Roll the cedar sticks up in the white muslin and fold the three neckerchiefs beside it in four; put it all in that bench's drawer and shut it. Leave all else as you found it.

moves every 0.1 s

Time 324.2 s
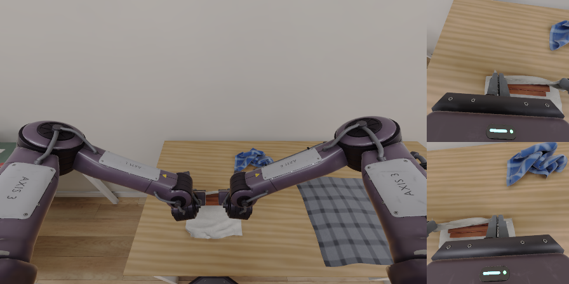C545 R519660334500577564600500500002e578557304 L480661334500576564600500500002e419559304 E500545

R500505488509500500500 L500505488508500501500
R500506488508500500500 L501506488508500500500
R500508489508500500500 L501507489509500500500
R500509490508500500500 L500508490508500500500
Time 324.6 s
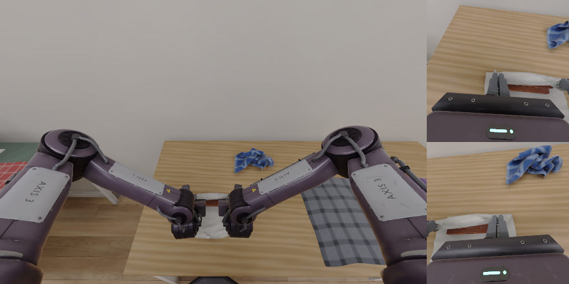C545 R519663330500568573600500500002e575564304 L480663330500567574600500500002e422565304 E500545

R500507491507500500500 L500508491507500500500
R500505493505500500500 L500506493505500500500
R500503496503500500500 L500503495503501500500
hold
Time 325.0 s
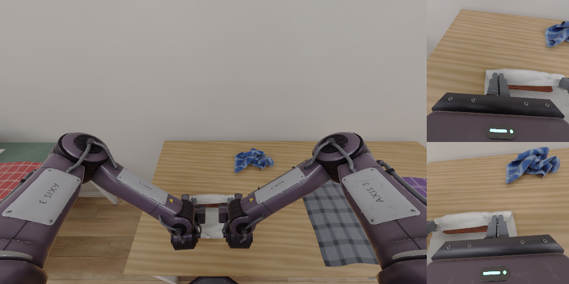C545 R519666327500562579600500500002e572568304 L479666327501561579600500499002e426568305 E500545

L501499499500500500500
hold
hold
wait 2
R499499499 L500499499
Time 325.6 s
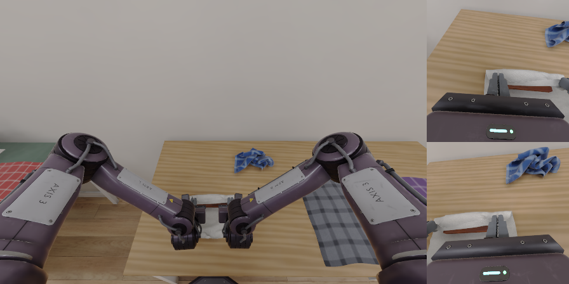C545 R519666327500562579600500500002e572568304 L480666327500562579600500500002e426568305 E500545

R499500499
hold
hold
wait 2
R499500499501500500500 L500500499501500500500
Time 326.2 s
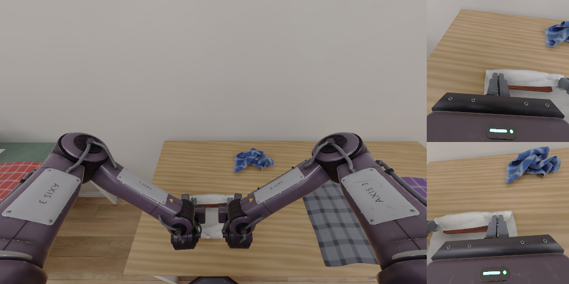C545 R519666327500562579600500500002e572568304 L480666327500562579600500499002e426568305 E500545

R499501498502500500500 L500501498502500500500
R500501497502500500500 L500502498502500500500
R501502497503500500500 L500502498502500500500
R500502498503500500500 L500502497503500500500
